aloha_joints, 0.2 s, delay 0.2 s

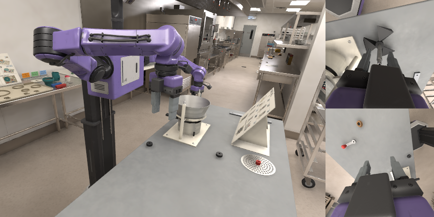R joints 152 63 37 97 77 112 -85, 482 -396 323, 1 0 -100, -94 34 -1, 60. L joints 97 77 70 111 59 92 -19, 448 360 101, 0 0 -100, 45 89 0, 48. Torso joints 791. Base. Camera 668 -919 567, -32 87 -38, 93 37 6
[1.695, 1.336, 1.216, 1.946, 1.031, 1.607, -0.335, 0.52, 2.648, 1.106, 0.649, 1.691, 1.340, 1.963, -1.478, 0.64, 0.791, 0.000, 0.000, 0.000]

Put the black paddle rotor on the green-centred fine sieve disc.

[1.682, 1.333, 1.213, 1.941, 1.031, 1.587, -0.327, 0.09, 2.647, 1.106, 0.649, 1.691, 1.341, 1.962, -1.478, 0.64, 0.791, 0.000, 0.000, 0.000]
